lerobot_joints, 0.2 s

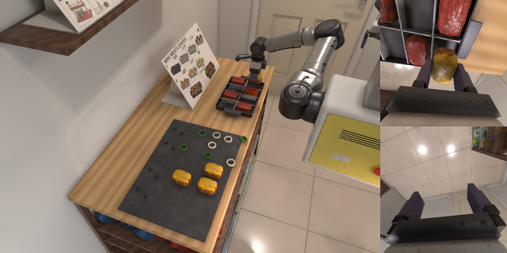R joints 104 8 -89 65 -79 98 -121, 598 5 300, 0 0 -100, 0 100 0, 94. L joints 104 -9 117 101 80 63 9, 458 493 92, 0 0 -100, 100 8 0, 48. Torso joints 412. Base. Camera -783 178 992, 60 36 -72, 47 -88 -5
{"right_j1.pos": 103.8, "right_j2.pos": 7.7, "right_j3.pos": -89.1, "right_j4.pos": 65.4, "right_j5.pos": -78.5, "right_j6.pos": 98.2, "right_j7.pos": -121.4, "right_grip.pos": 100, "left_j1.pos": 103.7, "left_j2.pos": -9.1, "left_j3.pos": 117.2, "left_j4.pos": 100.6, "left_j5.pos": 79.9, "left_j6.pos": 63.4, "left_j7.pos": 8.7, "left_grip.pos": 51, "t1.pos": 412.1, "forward.pos": 0.0, "left.pos": 0.0, "turn_left.pos": 0.0}

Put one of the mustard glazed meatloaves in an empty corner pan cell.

{"right_j1.pos": 103.8, "right_j2.pos": 7.7, "right_j3.pos": -89.1, "right_j4.pos": 65.4, "right_j5.pos": -78.5, "right_j6.pos": 98.2, "right_j7.pos": -121.4, "right_grip.pos": 100, "left_j1.pos": 102.4, "left_j2.pos": -8.8, "left_j3.pos": 118.0, "left_j4.pos": 100.2, "left_j5.pos": 81.2, "left_j6.pos": 62.5, "left_j7.pos": 8.3, "left_grip.pos": 47, "t1.pos": 412.1, "forward.pos": -0.1, "left.pos": -0.1, "turn_left.pos": 0.0}
